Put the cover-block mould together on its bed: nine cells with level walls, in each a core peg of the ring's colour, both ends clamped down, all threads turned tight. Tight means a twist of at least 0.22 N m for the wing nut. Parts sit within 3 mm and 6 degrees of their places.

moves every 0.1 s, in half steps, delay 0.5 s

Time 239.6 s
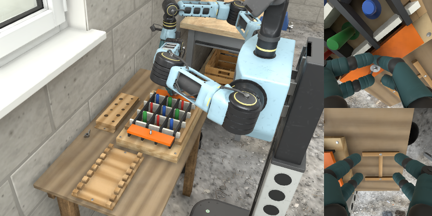C536 R514675595500600500536500593050t519466631i519533631m481533631r481466631e591625601 L519697550502600503450498587000t501496631i519487606m481487606r481513606e512627473

L498470498500480498500
L496462497498478498500
L496458497498478498500
L498464498500482498500t500499500
hold
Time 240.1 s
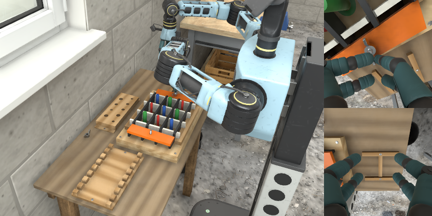C536 R515675595500600500536500593050t519466631i519533631m481533631r481466631e591625601 L525696554503600508438496578000t501502633i519487606m481487606r481513606e513626474

hold
hold
hold
hold
Lt503510503i500495508m500494508r500505508
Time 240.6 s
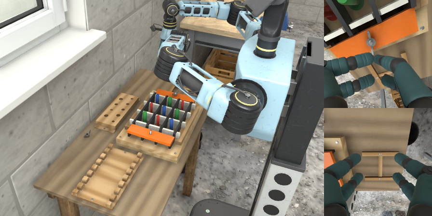C536 R515675595500600500536500593050t519466631i519533631m481533631r481466631e591625601 L525689554503600508428497569000t501500632i519487606m481487606r481513606e513623474

Lt506529506i500479522m500479522r500521522
Lt513552503i500459526m500459526r500541526
Lt513554497i500453518m500453518r500547518
Lt511539494
Lt506521494i500480500m500479500r500521500
hold
Lr500503499
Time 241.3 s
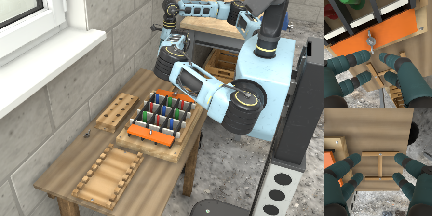C536 R515675595500600500536500593050t519466631i519533631m481533631r481466631e591625601 L525689554503600508427497569039t507526638i519471625m481471624r481529625e513623474

Lt501495499i500505500m500506500r500495500
L501500494498498502500t501488500i500511500m500512500r500488500
L501500492498496502500t500489499
L500500490496496501500t500490499i500510499m500510499r500490499
L500500490496496501500t500490499i500510499m500510499r500490499
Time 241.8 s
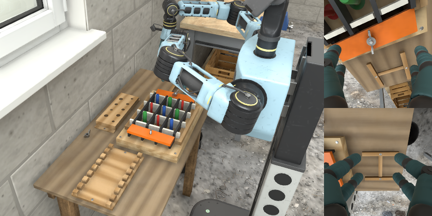C536 R515675595500600500536500593050t519466631i519533631m481533631r481466631e591625601 L525689554503600508427497569112t518566632i519434631m481434631r481566632e513623474

L500502490496496501500t500489500i500510500m500511500r500490500
L500502490498494502500t500488500i500511500m500511500r500489500
L500502490498494502500t500488500i500512500m500512500r500488500
L500502488498494502500t500488500i500511500m500511500r500489500
L500502488496496501500t500488500i500511500m500511500r500489500
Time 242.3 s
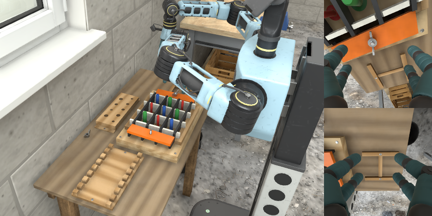C536 R515675595500600500536500593050t519466631i519533631m481533631r481466631e591625601 L524689553502600506426498567086t518550631i519448631m481448631r481552631e513622474

L500502490496496501500t500488500i500512500m500512500r500488500
L500502490496496501500t500488500i500512500m500512500r500488500
L500502490498494502500t500488500i500512500m500512500r500488500
L500500490498494502500t500495500i500513500m500513500r500487500
L500500490498494502500t500495500i500506500m500506500r500494500
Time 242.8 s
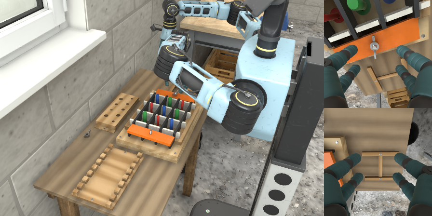C536 R515675595500600500536500593050t519466631i519533631m481533631r481466631e591625601 L524690551501600504423498564053t519532631i519463631m481464631r481536631e513622474

L502502490496496501500t500497500i500506500m500506500r500494500
L502504490496496499500t500496499i500504499m500504499r500496499
L501514492t500492497i500512496m500512496r500488496
L501524494t500499500i500502500m500502500r500498500
L501530496t500502501
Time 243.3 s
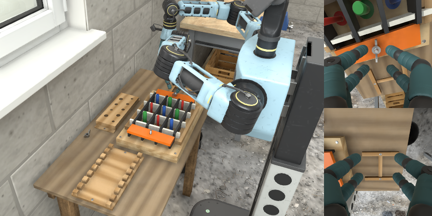C536 R515675595500600500536500593050t519466631i519533631m481533631r481466631e591625601 L524690550500600502421499561023t519519631i519480631m481480631r481520632e513622474

L501530496
L501522496
Lr500501500
hold
hold
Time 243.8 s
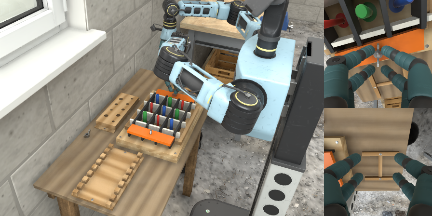C536 R514675595500600500536500593050t519466631i519533631m481533631r481466631e591625601 L524694549500600500420500560012t519514630i519486630m481486630r481514630e513624474

hold
Lt500495500i500505500m500505500r500495500
hold
Lt500495500i500506500m500505500r500495500
Lt500495500i500506500m500505500r500495500
Lt500495500i500506500m500505500r500495500
Lt500495500i500506500m500505500r500495500
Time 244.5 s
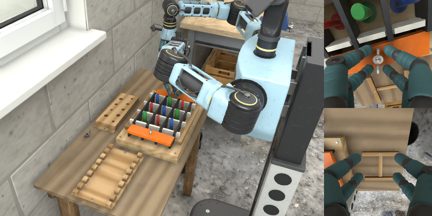C536 R515675595500600500536500593050t519466631i519533631m481533631r481466631e591625601 L524697549500600500420500560016t519516631i519484631m481485631r481516631e513625474

L502498498500524502500t500499500i500502500m500501500r500499500
L502498498500568500500t500491496i500514493m500513494r500487494
L502500498500608500500t500483491i500526484m500525485r500475485
L500500498500630500500t500478486i500534475m500532477r500467477
L503498496500638500500i500533476m500531478
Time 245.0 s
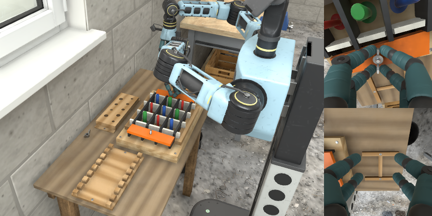C536 R515675595500600500536500593050t519466631i519533631m481533631r481466631e591625601 L524697549500600500420500560001t519509632i519491632m481491632r481509631e513625474

L503498496500640500500
L503498496500630500500t500480488i500532477m500530479
L503496496500608500500
L503496496502586500500
L503496496500574500500
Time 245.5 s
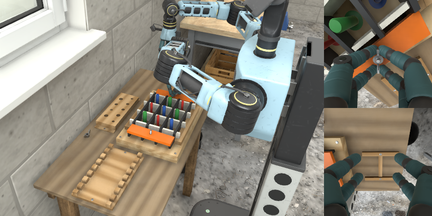C536 R514675595500600500536500593050t519466631i519533631m481533631r481466631e591625601 L524697549500600499468501595000t519506630i519493631m481494631r481508631e513627474

L503496496500570498500
L503498496500570500500
L503498494500570500500
L503496494500570500500
L501496494500562500500
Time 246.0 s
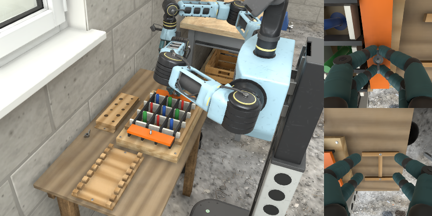C536 R514675595500600500536500593050t519466631i519533631m481533631r481466631e591625601 L524697549500600500547501588000t519506630i519493631m481494630r481508631e513628474

L501496494500548500500
L501496494500536500500
L503498496500486500500t500481489m500528480
hold
hold
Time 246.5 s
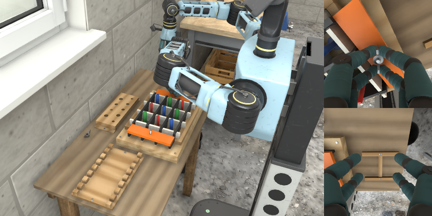C536 R514675595500600500536500593050t519466631i519533631m481533631r481466631e591625601 L524697549500600499583501555000t519506630i519492631m481495630r481508631e513628474

hold
hold
Lt500490495i500518490m500516491r500483491
Lt501500500i500500501m500501500r500501500
Lt500502500i500498500m500498500r500502500
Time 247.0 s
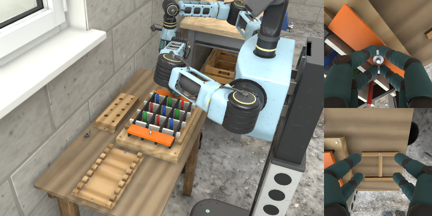C536 R514675595500600500536500593050t519466631i519533631m481533631r481466631e591625601 L524697549500600499587501550000t519507630i519493631m481494630r481508631e513629474

Lt500504500i500496500m500496500r500504500
Lt499507500i500492499m500492500r500507500
Lt499508500m500492500r500507500
Lt500505500i500495500m500494500r500504500
Lm500498500
L501498496
Lt500500501
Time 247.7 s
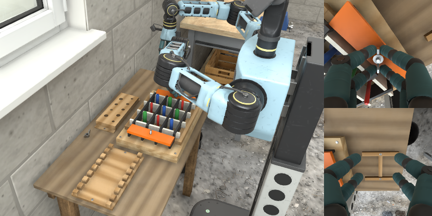C536 R515675595500600500536500593050t519466631i519533631m481533631r481466631e591625601 L524697549500600499586501551006t519511630i519489631m481489631r481512631e513629474

L501486496
L500466498
L491450491502488500500
L473442478504464501500
L448450458508440501500
L418468439508426501500
L400486426510420500500
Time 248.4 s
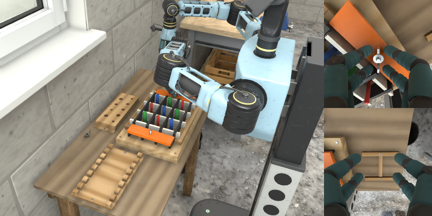C536 R514675595500600500536500593050t519466631i519533631m481533631r481466631e591625601 L524696549500600499586501551016t519517631i519484631m481484631r481516631e513628474

L391496421508418499500
L389498418508418499500
L389498418508418501500
L389500418508418501500
L389500418508418501500
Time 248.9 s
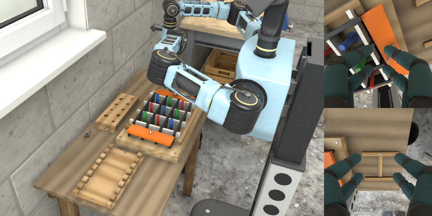C536 R515675595500600500536500593050t519466631i519533631m481533631r481466631e591625601 L514687542498600503564498577016t519516631i519484631m481484631r481516631e503622462

L389502418508418501500
L389506420508418501500
L390514423510418502500
L396524427510420502500
L399536432508422501500
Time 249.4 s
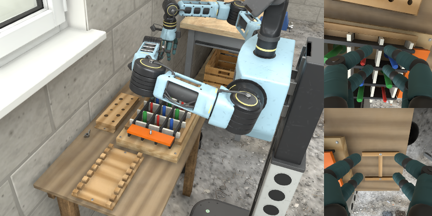C536 R515675595500600500536500593050t519466631i519533631m481533631r481466631e591625601 L490687526495599509510492599016t519516631i519484631m481484631r481516631e494620443

L400544436508424501500
L402548437508426501500
L404552439508426503500e498524490
L408550441508430503500
L417548449506438503500
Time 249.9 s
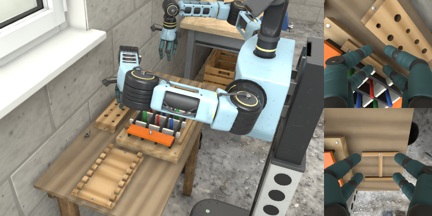C536 R515675595500600500536500593050t519466631i519533631m481533631r481466631e591625601 L467690510489599511453485587016t519516631i519484631m481484631r481516631e491622430

L431544461506454503500
L447540476504472503500
L468532487
L485518494
hold
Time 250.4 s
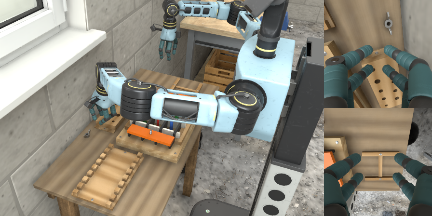C536 R514675595500600500536500593050t519466631i519533631m481533631r481466631e591625601 L446700498483598509415481550016t519516631i519484631m481484631r481516631e491627427

hold
hold
hold
hold
hold
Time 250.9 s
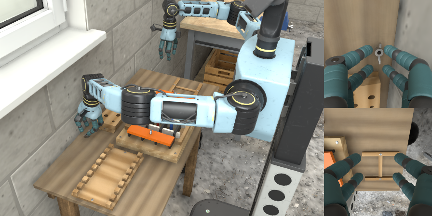C536 R514675595500600500536500593050t519466631i519533631m481533631r481466631e591625601 L437707493482598507408480534016t519516631i519484631m481484631r481516631e491632429

L502498500
hold
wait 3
L498500502498502500500
L495498505
hold
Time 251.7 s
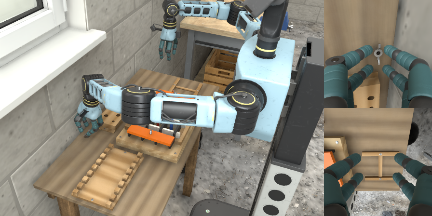C536 R514675595500600500536500593050t519466631i519533631m481533631r481466631e591625601 L437707494481598507408480535016t519516631i519484631m481484631r481516631e491632430

hold
L500500498
hold
hold
hold
hold
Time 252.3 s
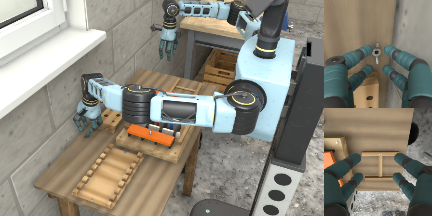C536 R514675595500600500536500593050t519466631i519533631m481533631r481466631e591625601 L436707495482598507409480536016t519516631i519484631m481484631r481516631e491632432

L502512498500502498500
L502524498
L502534498
L502532498
L503524496
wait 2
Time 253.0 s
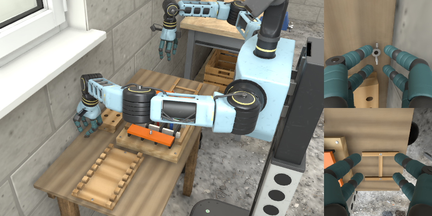C536 R515675595500600500536500593050t519466631i519533631m481533631r481466631e591625601 L436709495482598507409481536016t519516631i519484631m481484631r481516631e491633433

hold
hold
Lt500494500i500505500m500505500r500496500
hold
Lt500494499i500505500m500505500r500496500
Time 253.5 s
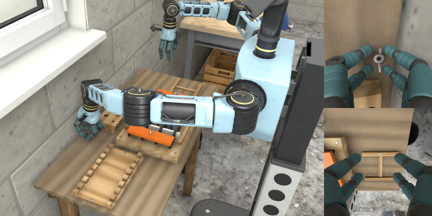C536 R515675595500600500536500593050t519466631i519533631m481533631r481466631e591625601 L436714495482598507409481536016t519516631i519484631m481484631r481516631e492636433

Lt500494499i500505500m500505500r500496500
Lt500494500i500505500m500505500r500496500
Li500505500m500505500r500495500
Lt500501500i500500499m500505500r500495500
Lt500496498i500506497m500505498r500495498
Lt500490495i500515493m500513493r500488494
Lt500485493i500522489m500520488r500480489
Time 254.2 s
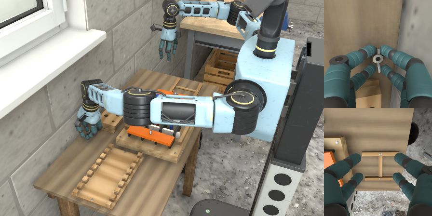C536 R514675595500600500536500593050t519466631i519533631m481533631r481466631e591625601 L436714495482598507409481536003t519509631i519490631m481490631r481511631e492636433

L502488498502500502500t500485492i500523488m500521487r500479488
L502468498505500507500i500522488
L503438496506500511500m500520488
L503408496506500513500
L513388494503500507500
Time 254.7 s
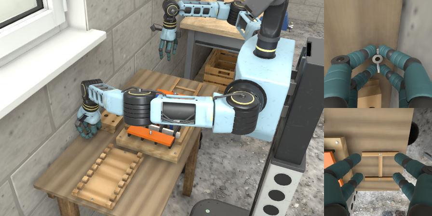C536 R514675595500600500536500593050t519466631i519533631m481533631r481466631e591625601 L436714495482598507409481536000t519507631i519491631m481493631r481508631e492636433

L534384491497500491500
L563402485491500480500
L594434482490500472500
L617464477490500474500e505466466
L630484473493500479500
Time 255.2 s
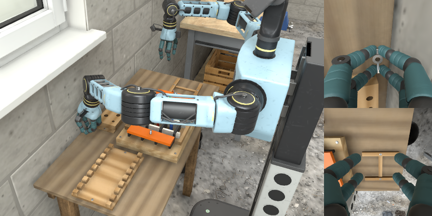C536 R514675595500600500536500593050t519466631i519533631m481533631r481466631e591625601 L436703495476597510410474536000t519506630i519492631m481493631r481508630e491628427

L634494470494500485500
L636500470496500487500
L638500470496500489500
L638500472496500489500
L636500472496500489500
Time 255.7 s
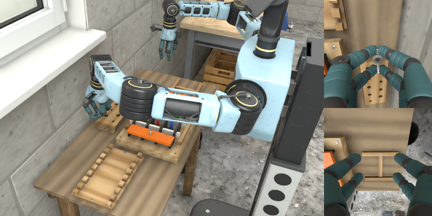C536 R514675595500600500536500593050t519466631i519533631m481533631r481466631e591625601 L452687492489599505408487536000t519506630i519492631m481493631r481508630e492619419

L630502473496500489500
L609512476495500491500e503494492
L575526483497500493500
L542528490
L519520495
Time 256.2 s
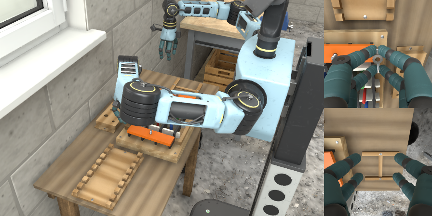C536 R514675595500600500536500593050t519466631i519533631m481533631r481466631e591625601 L481687486495600503407495537000t519506630i519492631m481493631r481508630e493616410

hold
L502502498500500498500
L502500498
hold
L502500498500502500500
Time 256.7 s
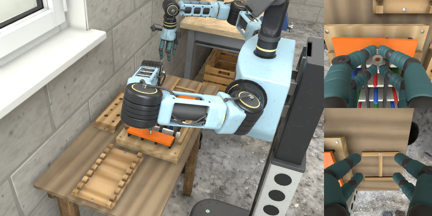C536 R515675595500600500536500593050t519466631i519533631m481533631r481466631e591625601 L498690483499600500407499537000t519506630i519492631m481493631r481508630e494616409

L500504498500512500500
L500508500500526500500
L500510500500536500500
L502508498500540500500
L502506498500540500500
